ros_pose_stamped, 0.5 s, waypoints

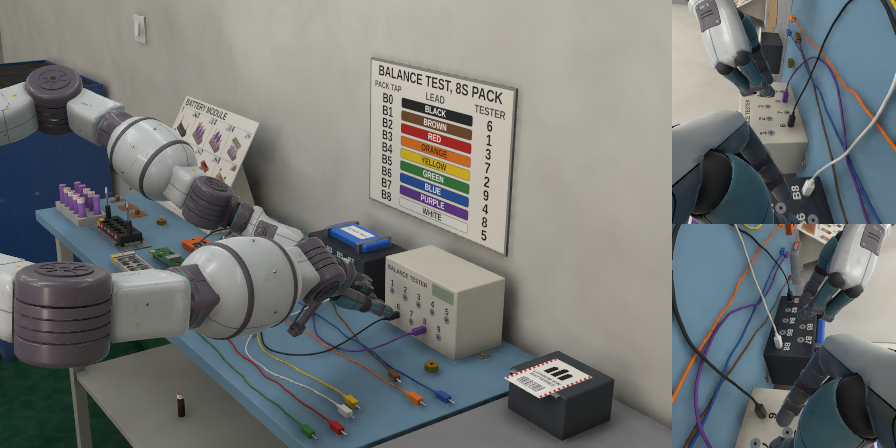R 899 -481 82, 80 -16 -58, 25 97 7, 4, tips 21 41 153, 24 75 154, 9 56 83. L 906 -257 84, 79 8 -60, -17 98 -9, 5, tips 21 -40 153, 24 -76 155, 8 -54 93. Base. Camera -26 -1702 763, 53 78 -32, 83 -56 0
right_pose: {position: {x: 0.8987, y: -0.4805, z: 0.0823}, orientation: {x: 0.128, y: 0.879, z: -0.026, w: 0.459}}
right_gripper: {position: 0.0041}
right_thumb: {thumb_x: 0.0207, thumb_y: 0.0409, thumb_z: 0.1528}
right_index: {index_x: 0.0243, index_y: 0.0748, index_z: 0.1543}
right_middle: {middle_x: 0.0092, middle_y: 0.0560, middle_z: 0.0826}
left_pose: {position: {x: 0.9056, y: -0.2570, z: 0.0839}, orientation: {x: -0.096, y: 0.890, z: -0.005, w: 0.445}}
left_gripper: {position: 0.0051}
left_thumb: {thumb_x: 0.0212, thumb_y: -0.0399, thumb_z: 0.1535}
left_index: {index_x: 0.0239, index_y: -0.0764, index_z: 0.1548}
left_middle: {middle_x: 0.0083, middle_y: -0.0543, middle_z: 0.0928}
base: {forward: 0.0000, left: 0.0000, turn_left: 0.000}

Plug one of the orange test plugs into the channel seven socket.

right_pose: {position: {x: 0.8524, y: -0.5681, z: 0.0929}, orientation: {x: 0.381, y: 0.805, z: -0.150, w: 0.429}}
right_gripper: {position: 0.0047}
right_thumb: {thumb_x: 0.0210, thumb_y: 0.0402, thumb_z: 0.1528}
right_index: {index_x: 0.0233, index_y: 0.0761, index_z: 0.1548}
right_middle: {middle_x: 0.0083, middle_y: 0.0549, middle_z: 0.0925}
left_pose: {position: {x: 0.8830, y: -0.1664, z: 0.0921}, orientation: {x: -0.360, y: 0.822, z: 0.133, w: 0.419}}
left_gripper: {position: 0.0054}
left_thumb: {thumb_x: 0.0214, thumb_y: -0.0399, thumb_z: 0.1535}
left_index: {index_x: 0.0238, index_y: -0.0764, index_z: 0.1548}
left_middle: {middle_x: 0.0088, middle_y: -0.0550, middle_z: 0.0926}
base: {forward: 0.0002, left: 0.0000, turn_left: 0.000}
